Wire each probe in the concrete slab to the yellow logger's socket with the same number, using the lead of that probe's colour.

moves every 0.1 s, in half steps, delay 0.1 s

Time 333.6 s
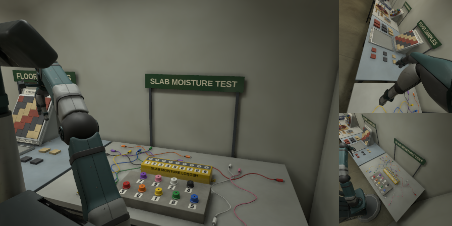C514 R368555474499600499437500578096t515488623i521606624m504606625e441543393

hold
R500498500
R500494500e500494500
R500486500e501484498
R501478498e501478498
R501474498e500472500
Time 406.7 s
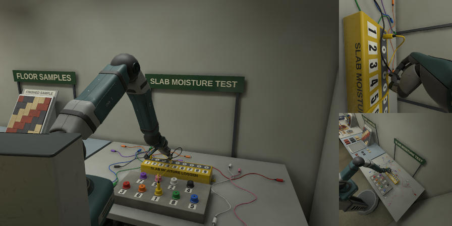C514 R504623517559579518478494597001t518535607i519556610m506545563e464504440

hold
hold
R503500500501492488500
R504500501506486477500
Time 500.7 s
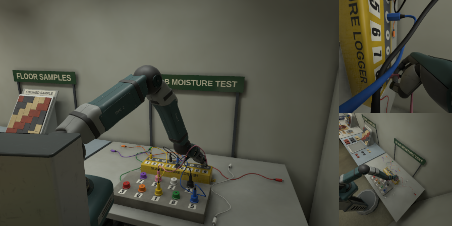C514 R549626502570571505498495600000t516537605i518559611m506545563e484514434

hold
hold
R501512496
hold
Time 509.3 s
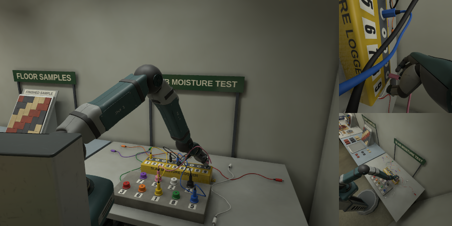C514 R550625502567574503501496600014t518527606i518567607m506544574e484513433

hold
hold
Rt500505500i500496500
hold
Ri500496501
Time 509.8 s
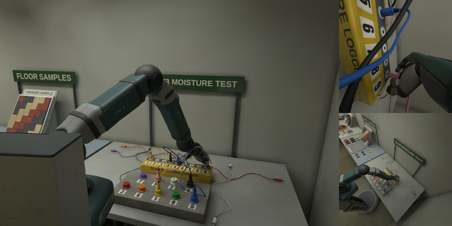C514 R551625502566575502502495600011t518529607i518566607m506544574e484513433

Ri500495501
Rt500501500i501495500
Rt500497500i501494500
Rt500496500i501494500
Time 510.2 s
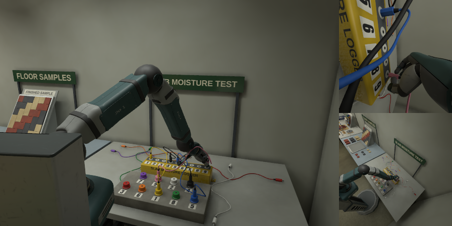C514 R551625502566575502502495600005t518532607i518559608m506544574e484513433

Ri501495500
Rt500499500i500499500
Rt501507497i501495496m500500499
Rt501517493i502488491m500500497
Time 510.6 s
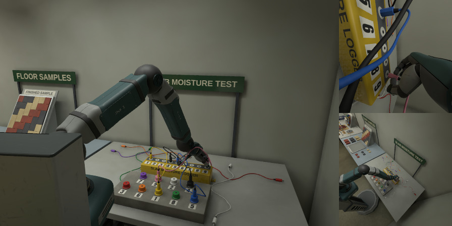C514 R551625502566575502502495600006t518529606i519556608m506544574e484513433

Rt502523488i504481486
R500500500499500502500t502519490i504482487m500500497
Rt503520488i504479485m500500497
R501500498500500500500t504522486i505477483m500500497
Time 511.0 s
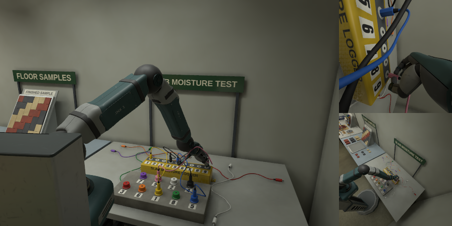C514 R551625502566575502502496600002t517533607i519557608m506544571e484513433

Rt503519488i504480486m500500497
Rt503515491i504483489m500500497
Rt502513492i503484490m500500497
Rt503516490i504482487m500500497
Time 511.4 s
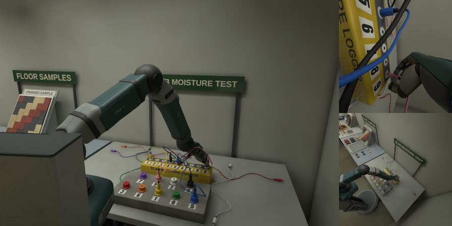C514 R551625502566575502502496600002t517533607i519557609m507544567e484513433

R500502500499498494500t502512492i503485490m500500497
R494508501500490484500t502515491i504483488m500500497
R492510501500488480500t502512493i503485490m500501498
R493514499t502514491i504483488
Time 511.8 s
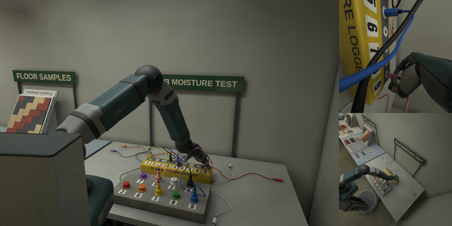C514 R550625502571570505497495600002t517533607i518557609m507544564e484513433

R498516499t503517489i505481486m500501499
R500520497t503519488i505479484
R498520496t504522486i506477482
Rt504524484i506475479
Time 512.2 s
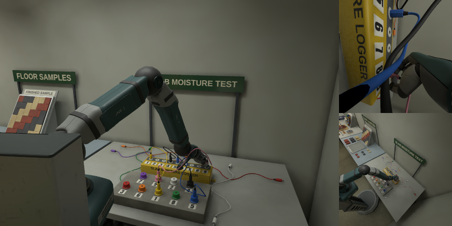C514 R550626502574567507496495600002t517534606i518557609m507545562e485515434

hold
hold
R498520496
R498522496
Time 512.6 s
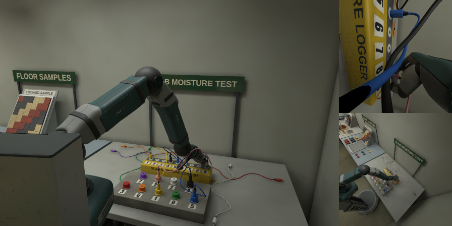C514 R550626502574567507496495600002t517534607i518557609m507545562e485515434

R500522497
R498520496
R501520496
hold
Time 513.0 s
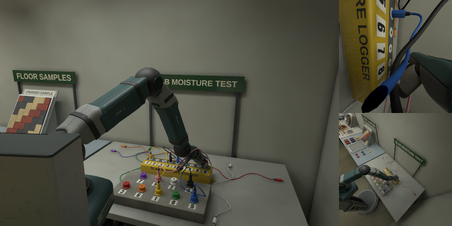C514 R550627502574567507496495600002t516534606i518557609m507545562e485515435

hold
R500512497500500500500
R501506498t503518489i504480486
R501504498t501507497i501492496
Rt500499500i500501500
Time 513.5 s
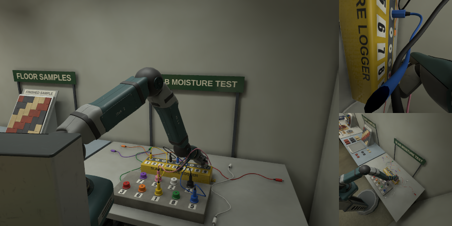C514 R550627502574567507496495600002t516534606i519557609m507545562e485515434

Rt500496501i500503500
Rt500494501i500505500
Rt499488501i498513499m500499505
R499500502t500493500i498513498m500498507
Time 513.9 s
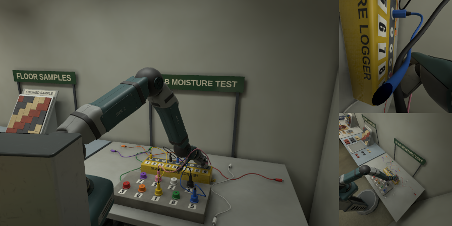C514 R550627502574567507496495600007t516531607i518560609m507545562e485515434

Rt501497499i499507498m500499509
R495496503i500500499
R475480509500496500500m500500505
R455458513500494500500
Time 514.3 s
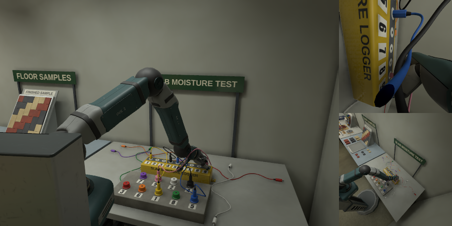C514 R549627502573567507495495600017t517525607i517570607m507543572e484514434

R461436510505498504500
R484420508511508511500
R509412507520520523500
R529412508527530534500t500497500i500503500
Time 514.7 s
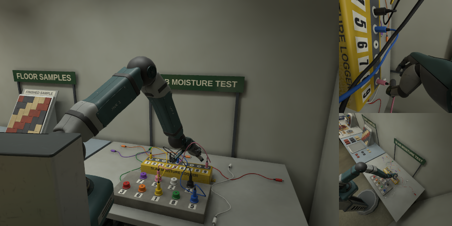C514 R543614505571570510495490599016t517525606i517569607m507543574e479505431

R539422508532534537500
R545436510533536539500
R551454509535538540500
R553468511538538540500
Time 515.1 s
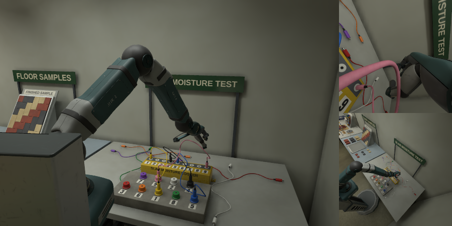C514 R550598507553584512524472593020t517522606i517572607m507543574e477498425

R553484511539538538500
R553496511539538538500
R553510511539538538500
R555520510540538536500
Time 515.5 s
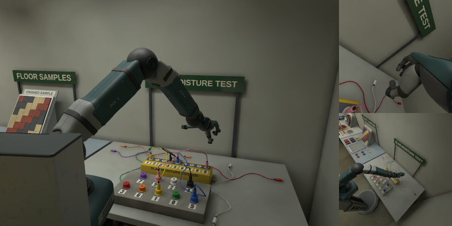C514 R560594510531592524559461571020t517522606i517572607m507543574e482501425

R553530511540538536500
R553540511540536536500
R551548509541536535500
R551556509541536535500
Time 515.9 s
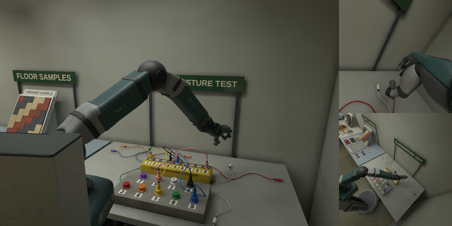C514 R571600513515588545585466540021t517522606i517572607m507543574e489511427

R549564508540534534500
R544570509538532532500
R535568507536530528500
R529562505531526525500
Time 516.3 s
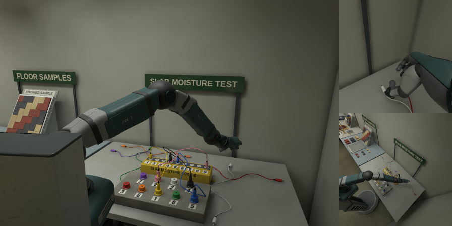C514 R580613517507575566598483508021t517522606i517572607m507543574e496527430

R522554502525520520500
R516546500517514514500
R507526498511508506500
R501508498
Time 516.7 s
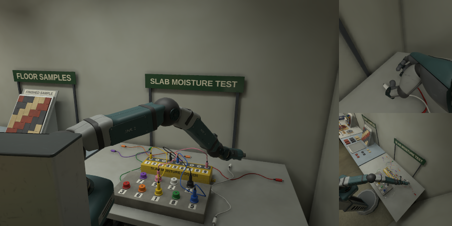C514 R585624518507562578600499491021t517522606i517572607m507543574e499541432

R500500497500500500500
hold
R500502500
R500510500e500512503
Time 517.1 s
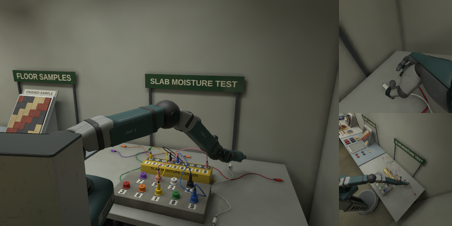C514 R585626518508561579600500490021t517522606i517572607m507543574e499542432

R500526500e500526500
R500538500e500538500
R500540500e500542500
R500532500e500534500
